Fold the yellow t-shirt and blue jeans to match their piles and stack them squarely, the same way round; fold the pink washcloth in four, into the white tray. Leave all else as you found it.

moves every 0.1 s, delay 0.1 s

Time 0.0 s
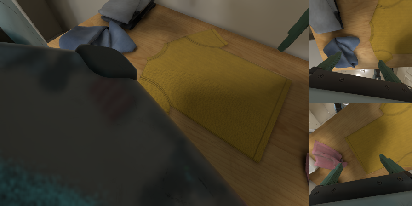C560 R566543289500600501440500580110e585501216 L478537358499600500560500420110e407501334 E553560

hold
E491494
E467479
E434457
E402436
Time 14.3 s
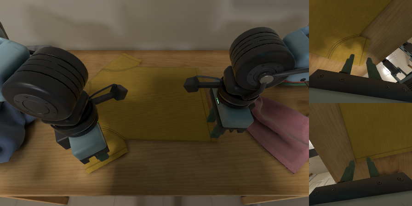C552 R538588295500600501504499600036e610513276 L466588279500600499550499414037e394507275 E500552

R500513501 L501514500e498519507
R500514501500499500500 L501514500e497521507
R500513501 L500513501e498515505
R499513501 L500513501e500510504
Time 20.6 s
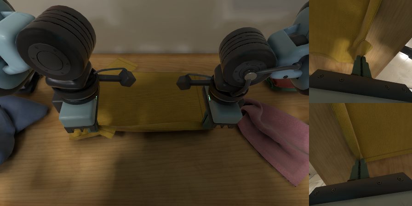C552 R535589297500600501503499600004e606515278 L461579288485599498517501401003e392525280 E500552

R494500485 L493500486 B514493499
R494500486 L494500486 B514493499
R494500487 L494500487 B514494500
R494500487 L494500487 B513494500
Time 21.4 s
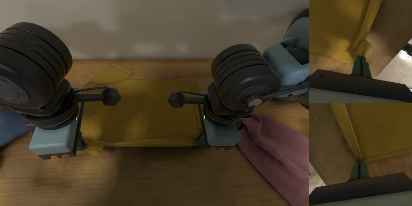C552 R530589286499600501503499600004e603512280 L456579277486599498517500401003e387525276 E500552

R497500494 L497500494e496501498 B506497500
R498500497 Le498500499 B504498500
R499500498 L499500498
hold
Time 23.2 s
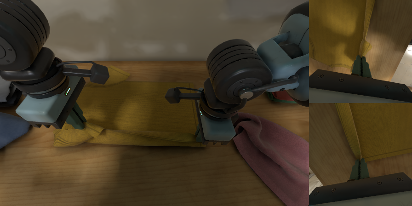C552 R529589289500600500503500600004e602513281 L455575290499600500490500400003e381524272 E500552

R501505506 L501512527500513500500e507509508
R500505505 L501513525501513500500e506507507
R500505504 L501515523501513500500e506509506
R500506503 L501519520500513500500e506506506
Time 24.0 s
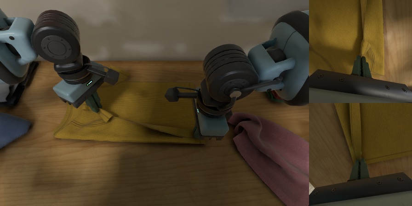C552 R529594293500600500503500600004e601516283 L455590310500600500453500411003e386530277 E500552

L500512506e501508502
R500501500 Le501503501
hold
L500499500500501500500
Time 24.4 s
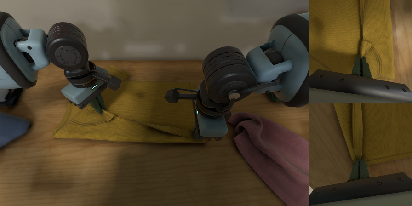C552 R529595293500600500503500600004e601516283 L455595313500600500448500415003e387533278 E500552

hold
hold
R500498499 L500493495500498500500
R500496497 L500487491500496500500
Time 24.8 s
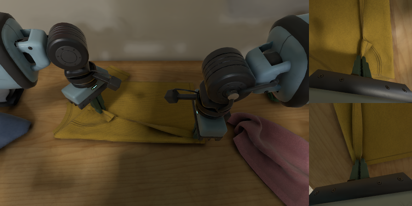C552 R529595293500600500503500600004e601516283 L455595313500600500447500415003e387533278 E500552

R500494496 L499484488500495500500
R500494496 L499483486500494500500
R500495495 L499482483500493500500
R500496493 L499483481500493500500
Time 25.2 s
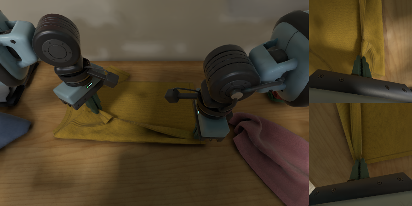C552 R529593292500600500502500600004e601515282 L455588308500600500454500411003e385529276 E500552

R500496491 L499485478500493500500e492495493
R500497491 L499487477499494500500e494496494
L499495487499499500500e497499497
R500502500 L500504501500504500500
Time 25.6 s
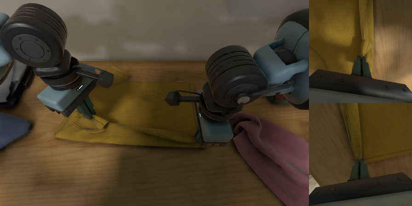C552 R529592289500600500503500600004e602514282 L455582299500600500464500407003e382526274 E500552

R500505503 L501514513500507500500
R500507505 L501520519500509500500
R500507505 L501522517500508500500
R500507503 L501522512500506500500
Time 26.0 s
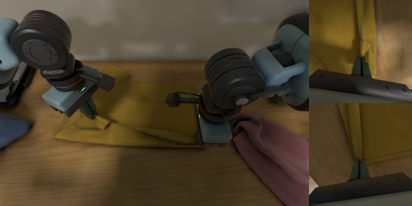C552 R529593289500600500503500600004e602515282 L455586303500600500455500411003e383528275 E500552

R501506502 L501519509501505500500
R501505502 L500516506501504500500e503511503
L500510504
L500503501500501500500
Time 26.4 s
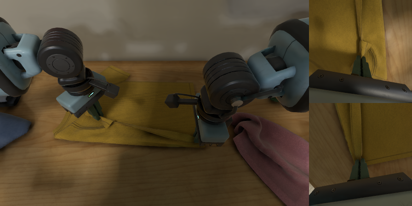C552 R529596291500600500503500600004e602517283 L455595307500600500448500414003e385533277 E500552

L500500500
hold
R500501500500500500512 L500500500500500500512
R500500502 L501500502
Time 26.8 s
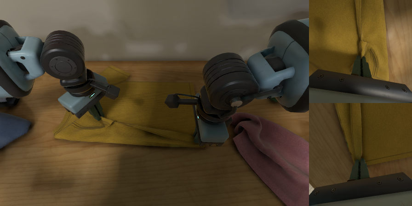C552 R529596291500600500503500600004e602517283 L455596307500600500448500415003e385533277 E500552

R500500504500500500518 L501500504500500500523
R500500507 L502500506
R500500509 L502499508
R500499513e499497500 L503499512
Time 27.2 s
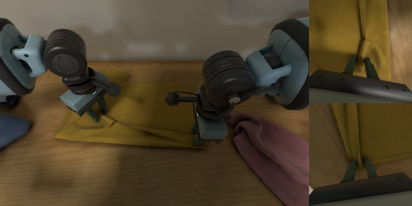C552 R529596293500600500503500600028e601517283 L456596309500600500448500415028e386533277 E500552

R501499516 L504500515
R501500518 L505500516
R500500517 L505499516
R500499517 L504499516
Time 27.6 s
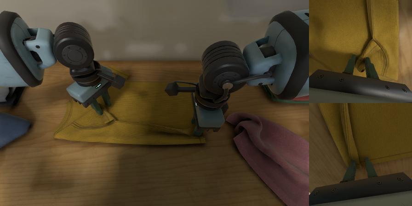C552 R529595300500600500503500600028e601517283 L458595315500600500448500415028e389533280 E500552

R500496517 L503497516
R500489516 L500488512
R500480513 L495478507e498493498
R500471508 L487469502e491489493
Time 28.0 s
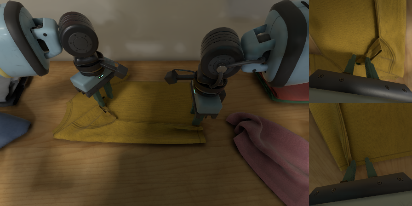C552 R529592307500600500503500600028e600517284 L458592321500600500448500415028e393531282 E500552

R500468505 L482467498e486487490
R500479503 L487479497
R500493501
L500500500
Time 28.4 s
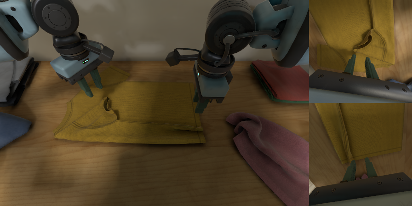C552 R530582309500600500503500600028e600512282 L453581321500600500448500415028e389527279 E500552

hold
L500500500
hold
hold
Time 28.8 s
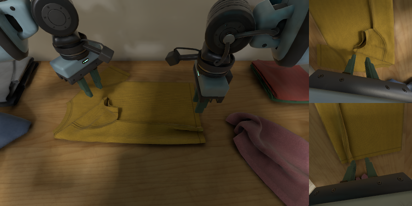C552 R529582309500600500503500600028e600512282 L453581321500600500448500415028e389527279 E500552

hold
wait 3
R500507490500500500504 L497496499
R500514480500500500508 L494492499
R500517479 L492489498500499500500
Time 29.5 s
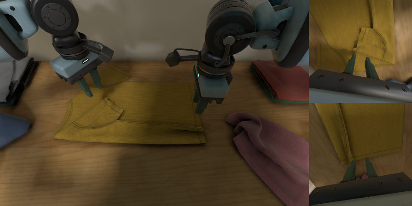C552 R529583307500600500503500600032e600512282 L452581321500600500448500415028e388527278 E500552

R500516484e501502500 L492488498500498500500
R500516490 L491488497
R500516494 L489488497500499500500
R500516496 L488487497500498500500
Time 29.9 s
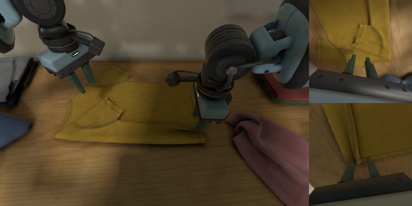C552 R529590300500600500503500600036e601514282 L448576320500600500450500414028e386525276 E500552

R500515498 L487487497
R500510500 L486487496500498500500
R500505501 L486487496500498500500
R500502505 L485488495500498500500
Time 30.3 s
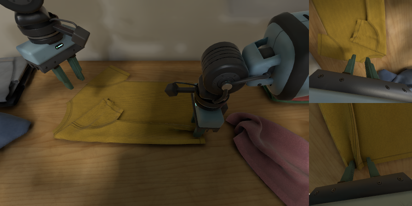C552 R529596299500600500503500600036e601517283 L443570318500600500452500412028e382522272 E500552

R500501509 L484490495500498500500
R500500512 L483491495500498500500e490500490
R500500512 L483491495499498500500e490501490
R500500513 L482491495499497500500e489502489
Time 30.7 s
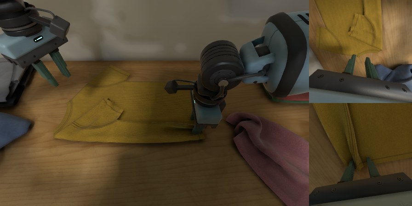C552 R529597302500600500503500600036e600518284 L436565316500600501455501411028e377521267 E500552

R500500514 L481491494500497500500
R500500515 L481492493500498500500
R500499515 L481491494500498500500
R500497515 L481492494500498501500
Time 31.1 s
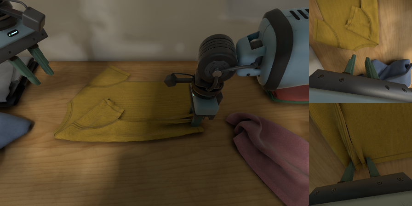C552 R530597309500600500502500600036e599519285 L428561314500600500458500409028e373522262 E500552

R501494515 L481493493500498501500
R501491515 L481494493500498500500
R501490515 L481494493500498500500
R501490518e495495501 L481495493500498500500
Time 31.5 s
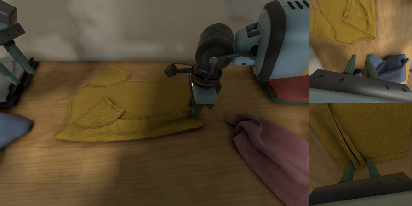C552 R530594315500600500503500600036e597519286 L420558311500600500461500408028e368521256 E500552

R501491521 L482496494500498500500
R501491523 L483497494500498500500
R500492526 L484498494500498500500
R500492529500500501500 L485498494
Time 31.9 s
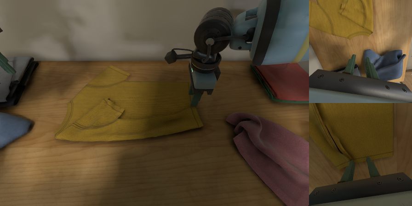C552 R530590324500600500503500600036e595518286 L412556308500600500464500407028e365522250 E500552

R501492530 L486499495500499500500
R501492533 L487499495500498500500
R500493532 L489499496
R499496520 L493500498e498506498
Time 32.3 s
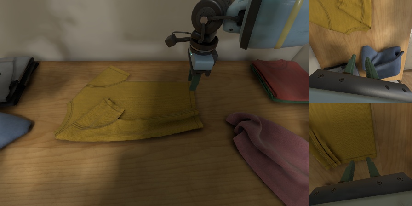C552 R531587338500600500503500600036e589520289 L405556305500600501466501406028e362523245 E500552

R500499507 Le500503501
hold
hold
R500501493500500500503
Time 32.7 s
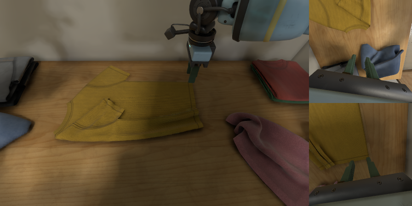C552 R531586343500600500503500600036e586521290 L404556305500600500466500406028e361524245 E500552

R499500486500500500505
R499500482e508493496
R499501480499500500503e508492495
R498501478e509494495
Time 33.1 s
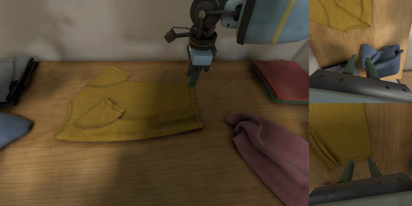C552 R530586338500600500503500600041e588519289 L404556305500600500466501406028e361524245 E500552

R498502477499500500503
R498502477
R498503477499500500503
R499503478
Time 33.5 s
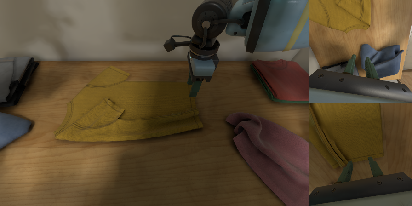C552 R529587328500600499502501600047e592517287 L404556305500600500466501406028e361524245 E500552

R498504478
R498509479
R499514481499500499500
R499517488
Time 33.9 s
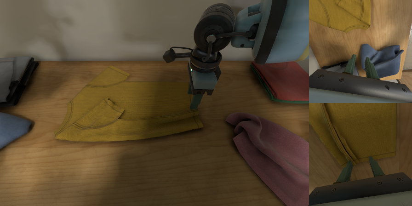C552 R528589318499600499503501600050e596517286 L404556305500600500466501406028e361524245 E500552

R499517495
R500516498
R500514499500500500508
R500508498
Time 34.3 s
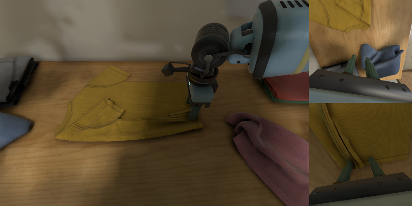C552 R528596315500600498503502600050e596520287 L404556304500600500466500406028e361524245 E500552

R500503497500500500516
R500503495
R501503495500500500508e501498499
R501503495e501498499
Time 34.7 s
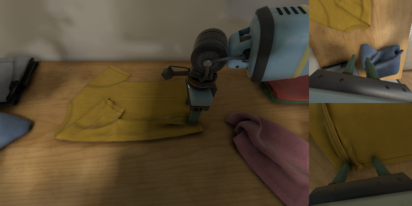C552 R528598314500600498503502600066e596521287 L404556305500600500466501406028e361524245 E500552

R501503495500500500508e501498499
R500503495
R500503495500500500508
R500502495
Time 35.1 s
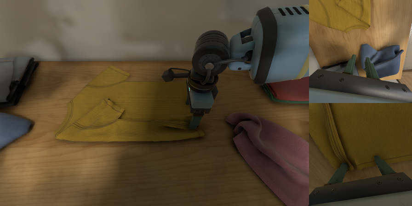C552 R528598312500600498503502600082e596520286 L404556305500600500466501406028e361524245 E500552

R500503495500500500508
R500503494
R501502495
R501503497
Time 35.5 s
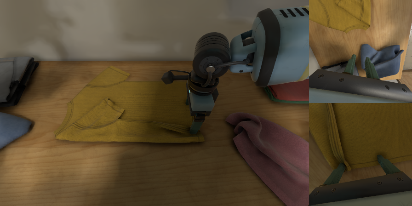C552 R528598310500600498503502600098e597520286 L404556305500600500466501406028e361524245 E500552

hold
hold
R500494499501500500497
R500486499501499500495
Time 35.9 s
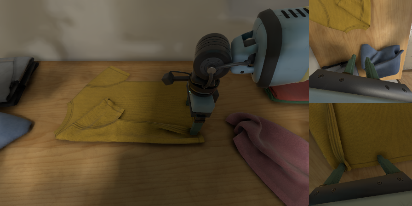C552 R528598309500600498503502600098e597519286 L404556305500600500466501406028e361524245 E500552

R500482501501499500500
R501482504502499500488
R501484511
R500486518500499500486
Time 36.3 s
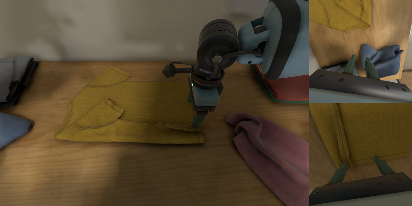C552 R528590310500600500501500600081e598516285 L404556305500600500466501406028e361524245 E500552

R501489526
R501492532500500500489
R501495533e488502506
R500497532500500500492e487502506
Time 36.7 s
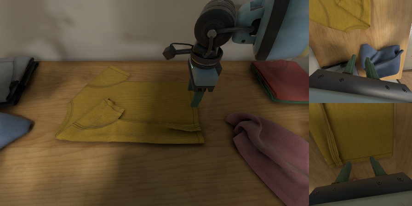C552 R529586322500600500501500600056e595516286 L404556305500600500466500406028e361524245 E500552

R500499530e487503506
R500501527500500500493
R501503525
R500503524501500500495
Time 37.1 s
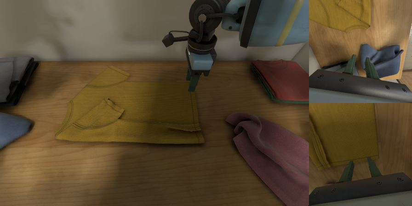C552 R529586335500600499501501600041e589518289 L404556305500600500466501406028e361524245 E500552

R499503521
R500503517
R500502509
hold
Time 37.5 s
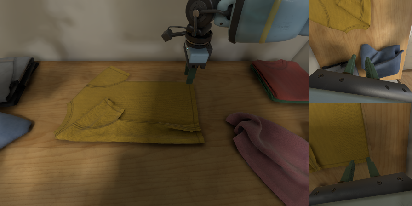C552 R529587343500600500501500600036e584521291 L404556305500600500466500406028e361524245 E500552

R500500500
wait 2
L500500499
L499500499
L498499499500499500500
L496498498
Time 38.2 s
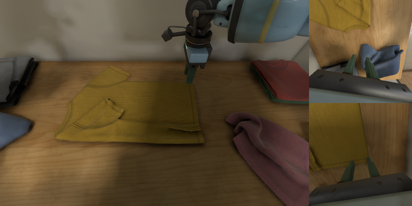C552 R529587343500600500501500600036e584521291 L404556304500600500466501406028e361524244 E500552

L495498497500499501500
L494498497500498501500
L493497496500498500500e498496493
L492497496499498500500e497495491
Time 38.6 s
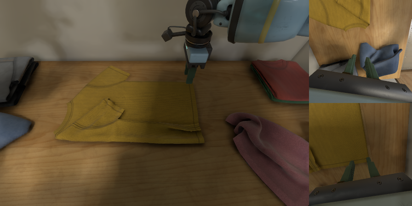C552 R529587343500600500501500600036e584521291 L402555303499600500469500405028e361525243 E500552

L490497495500497500500e497497491
L490497494500497499500e496499489
L489497493500497499500e496499488
L488497492500497499500e496500488
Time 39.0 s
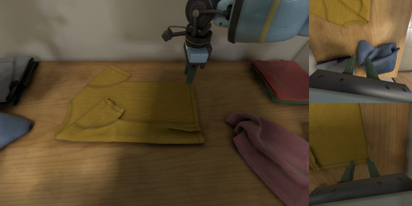C552 R529587343500600500501500600036e584521291 L398554301500600500472500404028e359523239 E500552

L488497492500496499500e496499487
L488498491499496499500e496500487
L488498491499496498500e496501487
L488499490500496497500e495503484
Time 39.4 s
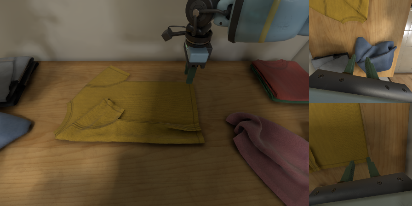C552 R529587343500600500501500600036e584521291 L393552297502600500478500403028e358523233 E500552

L488499489500496497500e495504483
L489501489500497497500e496506486
L490502489499497496500e496508486
L491502489499497495500e496509486
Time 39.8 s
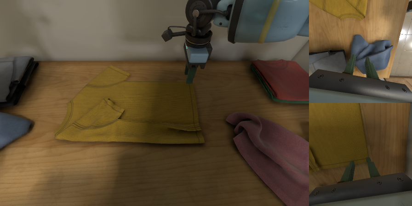C552 R529587343500600500501500600036e584521291 L387552293507600500483501401028e356525226 E500552

L492503489500497494500e497509486
L493505490500497494500
L496506491500498493500
L498506491499498492500
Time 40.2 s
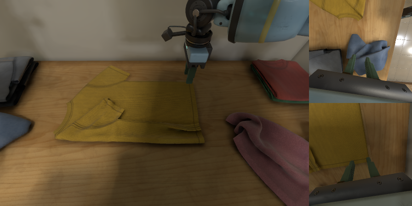C552 R529587343500600500501500600036e584521291 L384554288515599500488502401028e354529220 E500552

L500507492500499492500
L502508494500500492500
L505508495500501491500e499515494
L507508497500502490500
